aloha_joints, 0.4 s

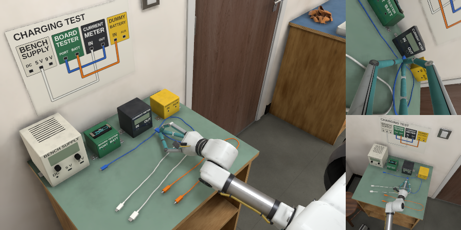R joints -2 9 -15 102 -18 -28 87, 669 -200 842, 95 7 -31, 22 -85 48, 2, tips 0 -9 199, 4 3 198, -7 4 199. Torso joints 387. Camera 13 280 1593, 60 -49 -64, -64 -77 -1
[-0.034, 0.161, -0.260, 1.788, -0.317, -0.489, 1.523, 0.01, 0.000, -0.009, 0.199, 0.004, 0.003, 0.198, -0.007, 0.004, 0.199, 0.387]

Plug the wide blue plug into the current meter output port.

[0.036, 0.096, -0.219, 1.659, -0.328, -0.371, 1.523, 0.00, 0.000, -0.006, 0.198, 0.003, 0.001, 0.197, -0.004, 0.002, 0.197, 0.387]
